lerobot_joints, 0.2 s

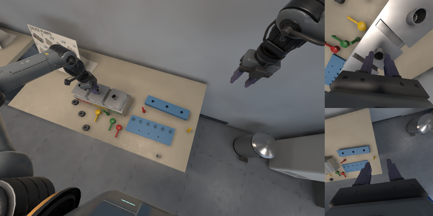R joints 125 20 -125 81 -74 36 -34, 570 -180 459, 1 0 -100, -2 -100 0, 46. L joints 85 68 -111 76 -65 4 39, 452 550 173, 0 -1 -100, 87 50 -1, 32. Torso joints 511. Base. Head 19 69. Camera 213 18 868, 34 12 -93, 32 -95 0
{"right_j1.pos": 125.1, "right_j2.pos": 20.1, "right_j3.pos": -125.5, "right_j4.pos": 80.7, "right_j5.pos": -73.7, "right_j6.pos": 35.5, "right_j7.pos": -33.6, "right_grip.pos": 48, "left_j1.pos": 84.8, "left_j2.pos": 67.8, "left_j3.pos": -110.8, "left_j4.pos": 76.0, "left_j5.pos": -64.8, "left_j6.pos": 4.5, "left_j7.pos": 39.3, "left_grip.pos": 34, "t1.pos": 510.6, "forward.pos": 0.0, "left.pos": 0.0, "turn_left.pos": 0.0, "pan.pos": 18.9, "tilt.pos": 68.6}

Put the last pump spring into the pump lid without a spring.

{"right_j1.pos": 125.1, "right_j2.pos": 20.1, "right_j3.pos": -125.5, "right_j4.pos": 80.8, "right_j5.pos": -73.7, "right_j6.pos": 35.5, "right_j7.pos": -33.5, "right_grip.pos": 48, "left_j1.pos": 85.7, "left_j2.pos": 69.1, "left_j3.pos": -110.1, "left_j4.pos": 79.7, "left_j5.pos": -66.1, "left_j6.pos": 3.1, "left_j7.pos": 40.7, "left_grip.pos": 34, "t1.pos": 510.6, "forward.pos": -0.1, "left.pos": 0.2, "turn_left.pos": 0.0, "pan.pos": 18.9, "tilt.pos": 68.5}
